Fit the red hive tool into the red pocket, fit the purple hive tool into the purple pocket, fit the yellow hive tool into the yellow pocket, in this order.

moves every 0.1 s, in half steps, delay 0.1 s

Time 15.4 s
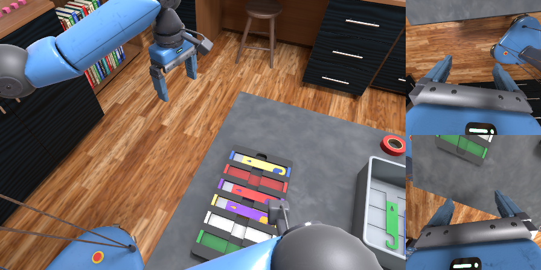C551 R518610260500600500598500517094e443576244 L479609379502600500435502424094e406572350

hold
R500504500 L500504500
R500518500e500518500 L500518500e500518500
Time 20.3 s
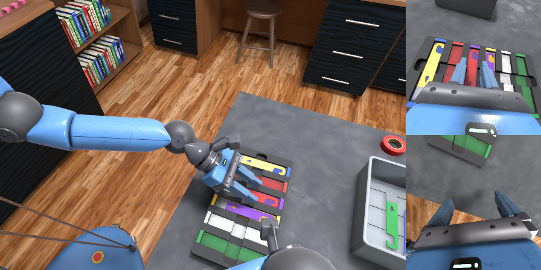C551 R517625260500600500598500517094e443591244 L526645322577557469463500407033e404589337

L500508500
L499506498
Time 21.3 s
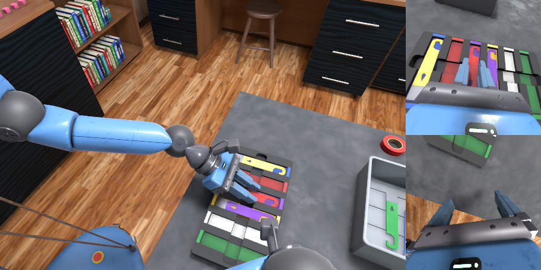C551 R517625260500600500598500517094e443591244 L526648322577556469463500407023e405588337

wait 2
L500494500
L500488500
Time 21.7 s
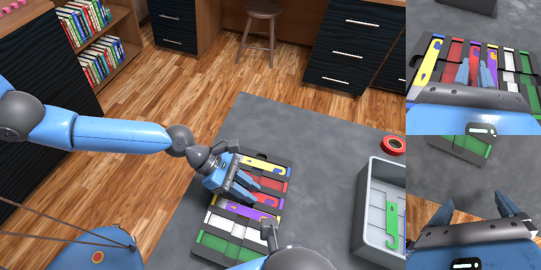C551 R517625260500600500598500517094e443591244 L526648322577556469463500407023e405588337

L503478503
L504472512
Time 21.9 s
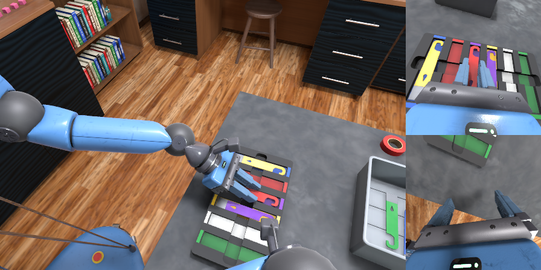C551 R517625260500600500598500517094e443591244 L526646322577556469463500407023e404588337

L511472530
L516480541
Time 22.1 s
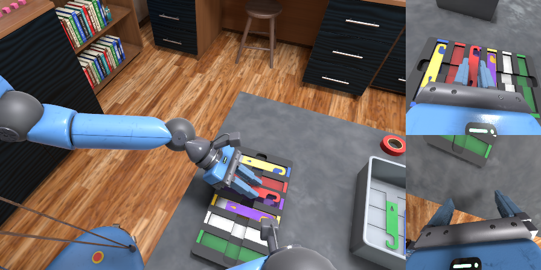C551 R517625260500600500598500517094e443591244 L526643324577556469463500407024e404589337

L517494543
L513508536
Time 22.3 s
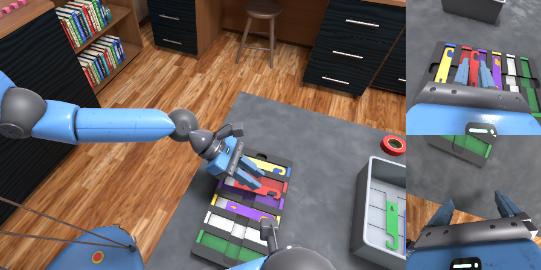C551 R517624260500600500598500517094e443591244 L528641329577556469463500407021e406588339

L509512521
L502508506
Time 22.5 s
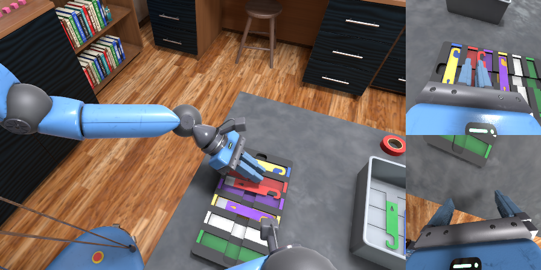C551 R517625260500600500598500517094e443591244 L530642333577556469463500407014e408587340

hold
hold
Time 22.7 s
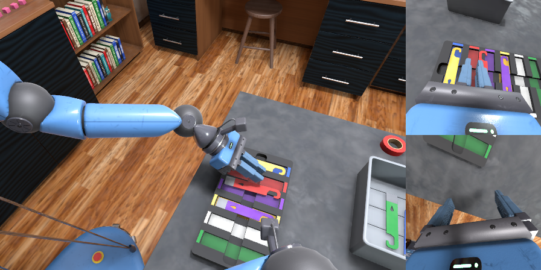C551 R518625260500600500598500517094e443591244 L530643333577556469463500407014e409586341

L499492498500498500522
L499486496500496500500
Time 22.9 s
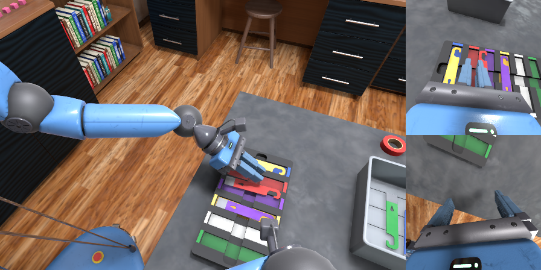C551 R517625260500600500598500517094e443591244 L530643333577556469463500407014e409586341

L494484487500494500500
L490484478500494500500
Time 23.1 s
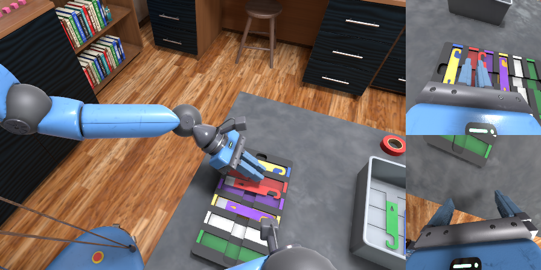C551 R517625260500600500598500517094e443591244 L530641332577556471465500406020e408587340

L489488473500494500500
L490496475500494500500
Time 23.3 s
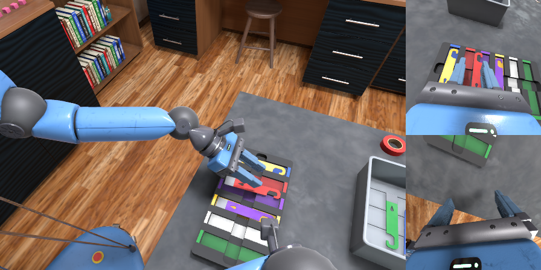C551 R517625260500600500598500517094e443591244 L529639330578556473467500406036e405588339

L493500485
L498502494
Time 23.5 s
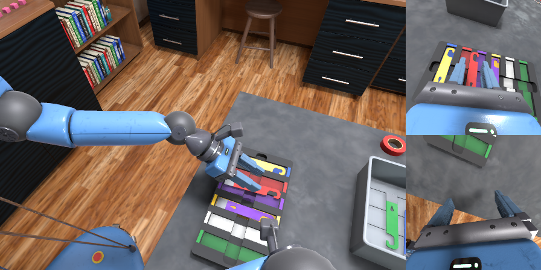C551 R517625260500600500598500517094e443591244 L527639327579556474469500405036e403589338

hold
L499502498
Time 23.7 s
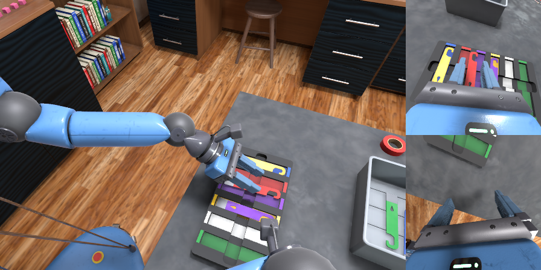C551 R517625260500600500598500517094e443591244 L527640327579556474469500405036e403589337

hold
L499500498
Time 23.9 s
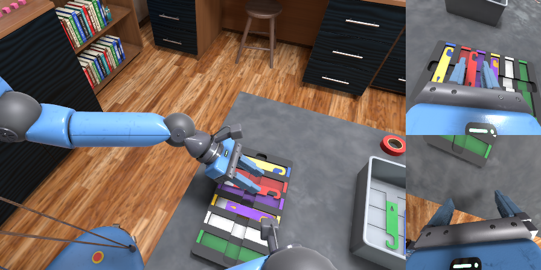C551 R518625260500600500598500517094e443591244 L527640327579556474469500405036e403589337

hold
hold
hold
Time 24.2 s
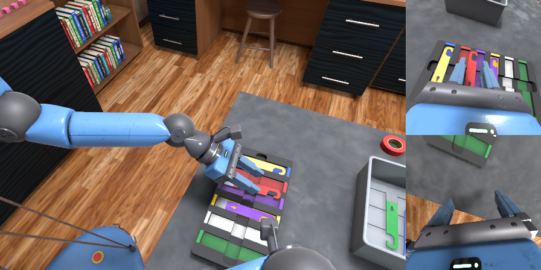C551 R517625260500600500598500517094e443591244 L527640326579556474469500405036e403589337

L500504500500502500500
L500508500
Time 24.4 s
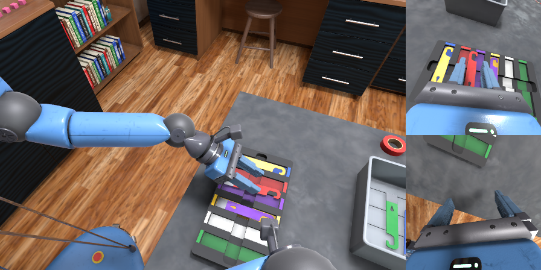C551 R517625260500600500598500517094e443591244 L527640326579556474469500405036e403589337

L500510500
L502514499
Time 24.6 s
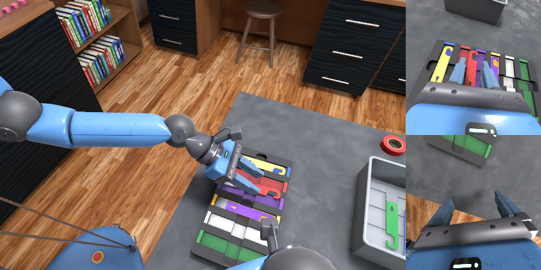C551 R517625260500600500598500517094e443591244 L527641327578556474468500405036e403589337

L502514499
L500512500
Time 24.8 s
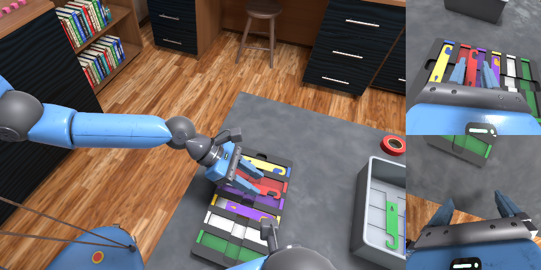C551 R517625260500600500598500517094e443591244 L527643326578556474468500405036e404589337

L500512500
L500510500
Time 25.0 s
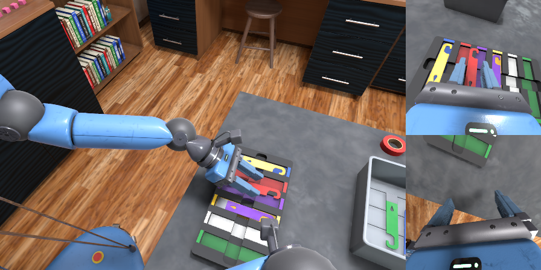C551 R517625260500600500598500517094e443591244 L527644326578556474468500405036e405588337

L500508500
hold
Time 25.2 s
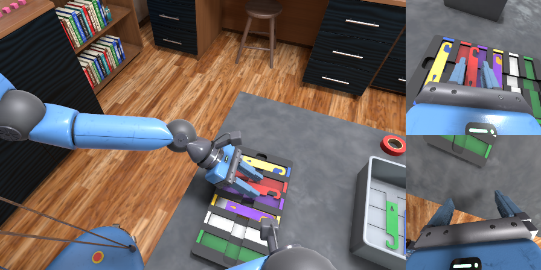C551 R517625260500600500598500517094e443591244 L527645326578556474468500405036e405588337

L498502501
L498502501500502500478
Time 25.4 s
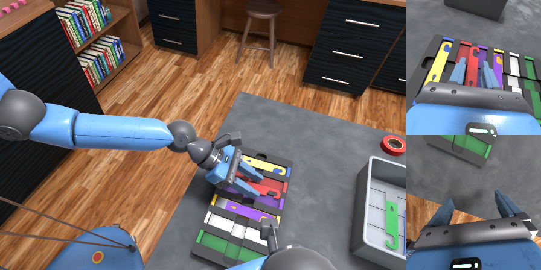C551 R517625260500600500598500517094e443591244 L528646326578556474468500405036e405588337

hold
hold
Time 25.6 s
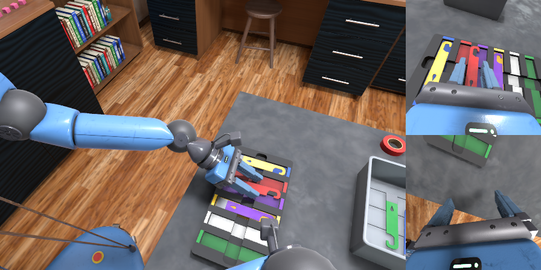C551 R517625260500600500598500517094e443591244 L527646327578556473467500406036e405588338

hold
hold
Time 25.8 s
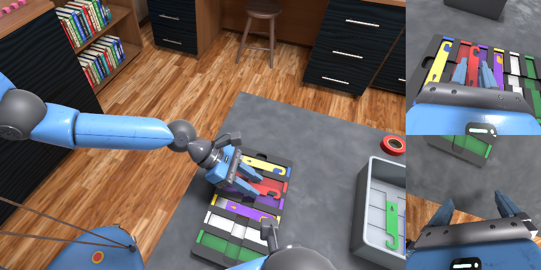C551 R517625260500600500598500517094e443591244 L527646327578556473467500406025e406588338

hold
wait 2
L499496498
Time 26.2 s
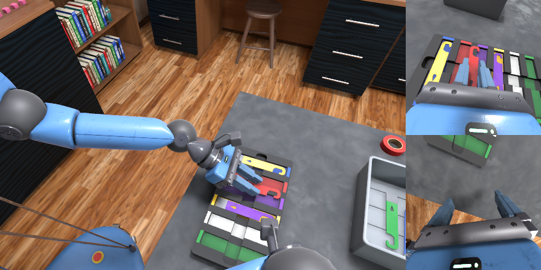C551 R517625260500600500598500517094e443591244 L527646327578556473467500406023e406588338

L499490498502502499500
L500482500
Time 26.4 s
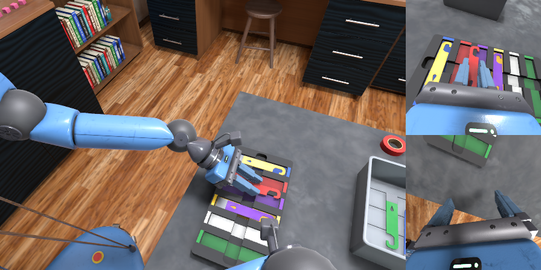C551 R517625260500600500598500517094e443591244 L527645326578556473467500406023e405588338

L502474506500504500500
L507476518
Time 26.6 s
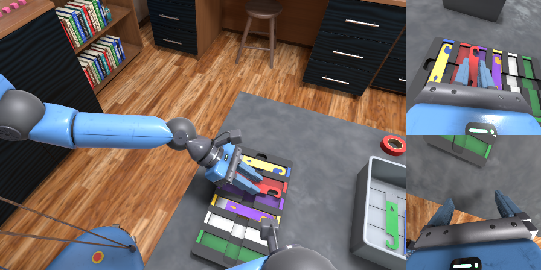C551 R517625260500600500598500517094e443591244 L527643327578556472466501406023e405588338

L511482530500504500500
L511498530
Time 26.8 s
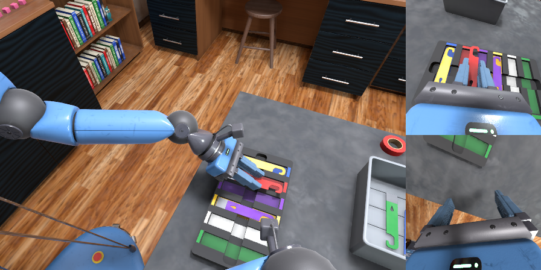C551 R517625260500600500598500517094e443591244 L528641329578556471465501406023e405588338

L508512522500502500500
L503512513
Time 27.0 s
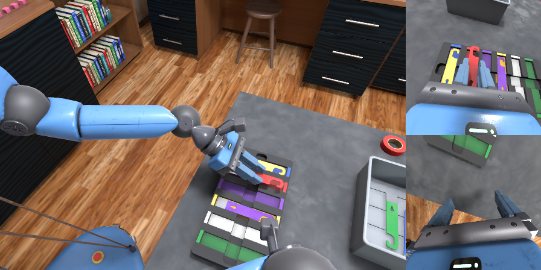C551 R517625260500600500598500517094e443591244 L530641332577556470464501407023e407587340

L501508504
L500504500
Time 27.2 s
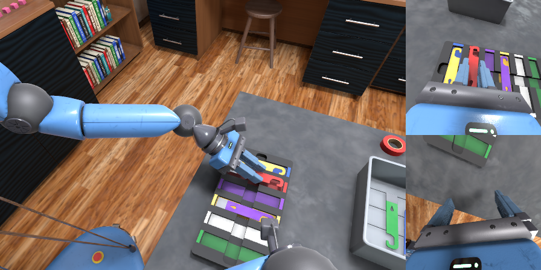C551 R518625260500600500598500517094e443591244 L530643333577556470463501407023e408587340

hold
hold
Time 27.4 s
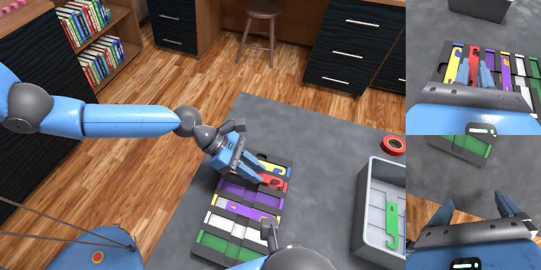C551 R517625260500600500598500517094e443591244 L530643333577556470463501407023e409586340

L500506500
L500512500498502501500
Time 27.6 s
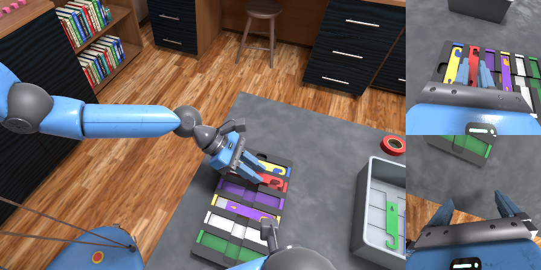C551 R517625260500600500598500517094e443591244 L530643333577556470463501407023e409586340

L500514500
L498512501500500500500
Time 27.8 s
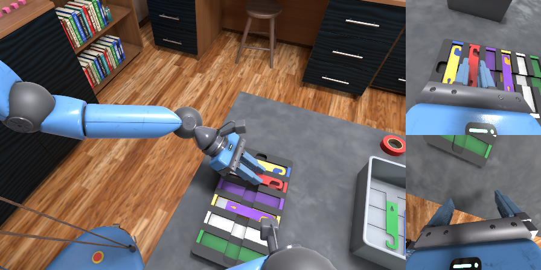C551 R517625260500600500598500517094e443591244 L530645333577556469463500407023e410586341

L498510501
L500508500
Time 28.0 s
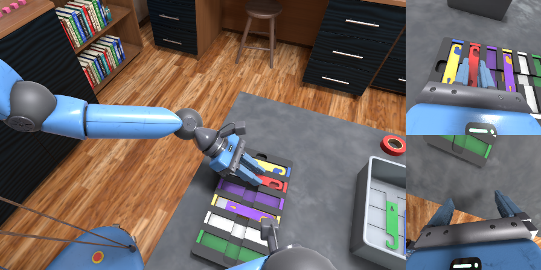C551 R517625260500600500598500517094e443591244 L530646333577556469463500407023e410586341

L500506500
L500504500500500500510
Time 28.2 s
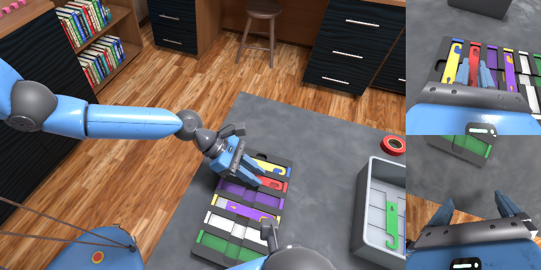C551 R517625260500600500598500517094e443591244 L530647333577556469463500407023e411586341

hold
hold
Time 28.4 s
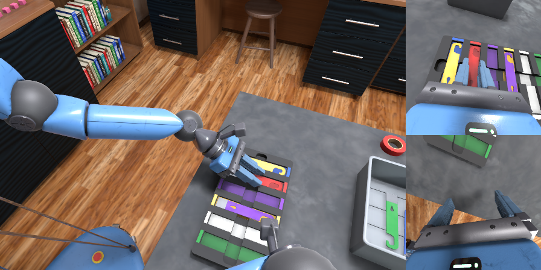C551 R517625260500600500598500517094e443591244 L530647333577556469463500407023e411585341

hold
hold
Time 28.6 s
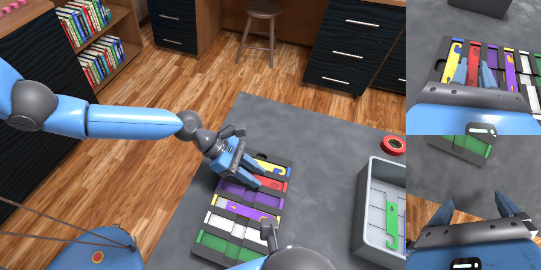C551 R517625260500600500598500517094e443591244 L530648333577556469463500407033e411585341

hold
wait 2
L499492498
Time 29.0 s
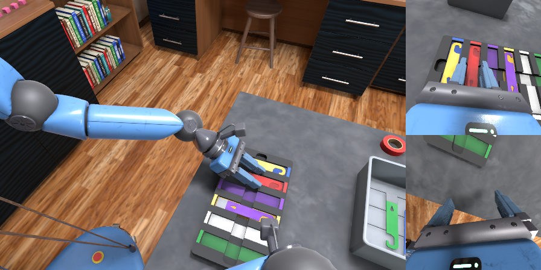C551 R517625260500600500598500517094e443591244 L530648333577556469463500407033e411585341

L499484498
L495476494
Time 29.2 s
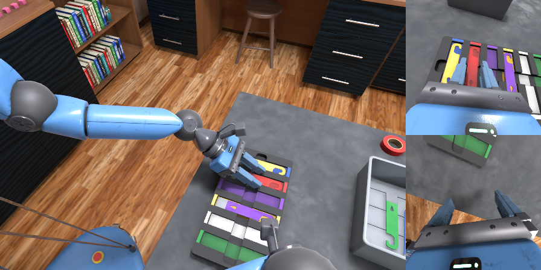C551 R517625260500600500598500517094e443591244 L530646333577556469463500407033e411586341

L493466485
L487466464
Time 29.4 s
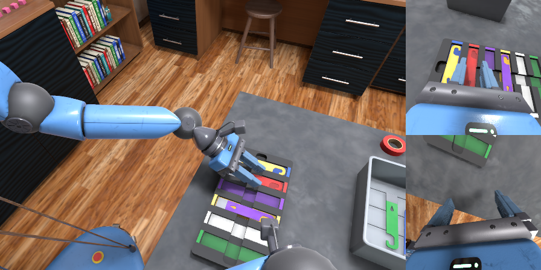C551 R517625260500600500598500517094e443591244 L529643332577556469463500407033e409586340

L479474445501500502500
L474484433
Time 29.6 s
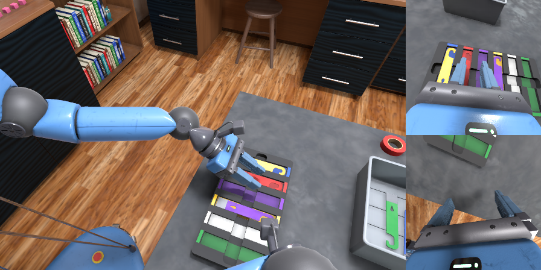C551 R517625260500600500598500517094e443591244 L528640328577557469463500407033e406588339

L473494429
L477504439
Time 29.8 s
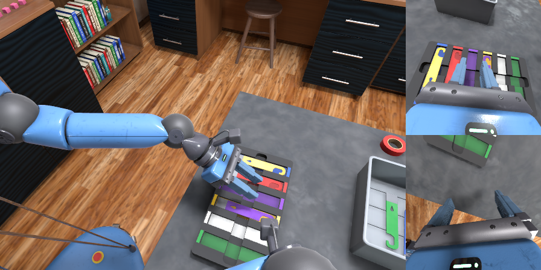C551 R517625260500600500598500517094e443591244 L525639320576557470463500407033e402589337

L482510455
L490512475
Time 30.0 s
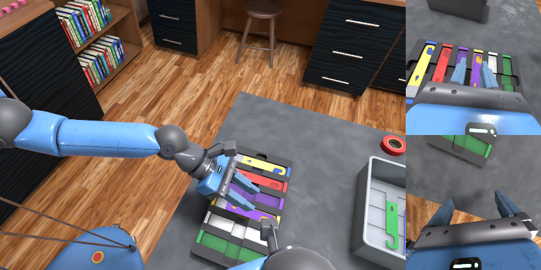C551 R517625260500600500598500517094e443591244 L522639314576557470463500407033e399590335

L497510490
L499506498
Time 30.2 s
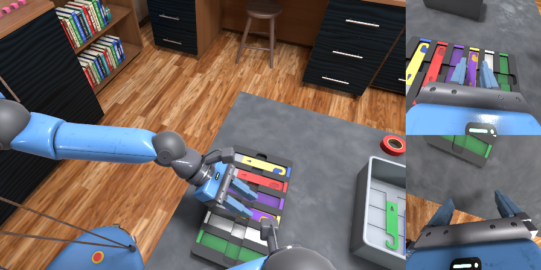C551 R517625260500600500598500517094e443591244 L521641312576557470463500407033e398591334

L499502498
hold
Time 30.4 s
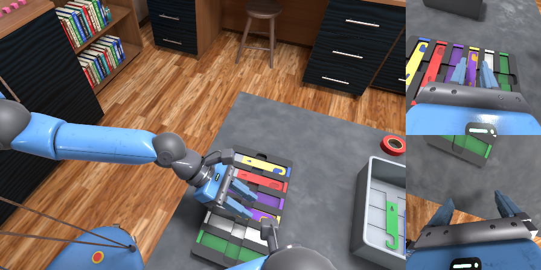C551 R517625260500600500598500517094e443591244 L521641312576557470463500407033e398591334

hold
hold
L500506500
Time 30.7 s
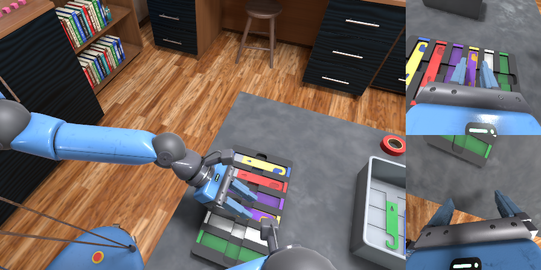C551 R517625260500600500598500517094e443591244 L521641311576557470463500407033e398591334

L500512500
L500516500
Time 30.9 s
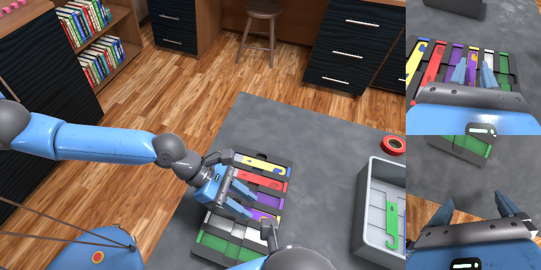C551 R517625260500600500598500517094e443591244 L521642311576557470463500407033e398591334

L500520500
L500518500
